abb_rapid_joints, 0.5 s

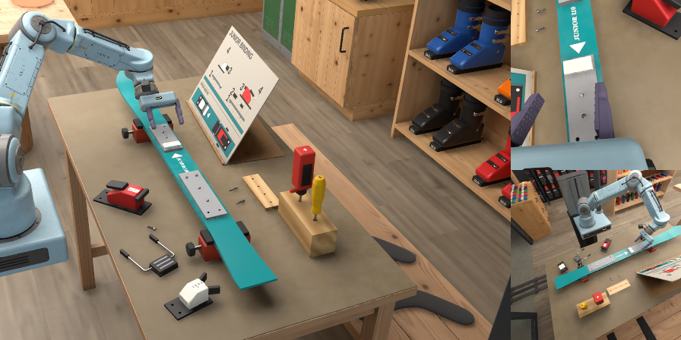R joints 110 -66 126 85 -21 87 -90, 511 240 121, 0 -77 -64, -100 0 0, 72. Torso joints 568. Base. Camera 36 -1384 1069, 37 75 -55, 91 -41 5
MoveAbsJ [110.3,-65.5,126.2,84.5,-20.9,86.7,-90.3], vmax, fine, tool0;
g_MoveTo 71.9;
Set_torso [567.8];
Set_base [0.0,0.0,0.0];

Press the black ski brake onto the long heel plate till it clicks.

MoveAbsJ [110.3,-65.5,126.2,84.6,-20.8,86.5,-90.3], vmax, fine, tool0;
g_MoveTo 72.0;
Set_base [0.0,-45.2,0.0];
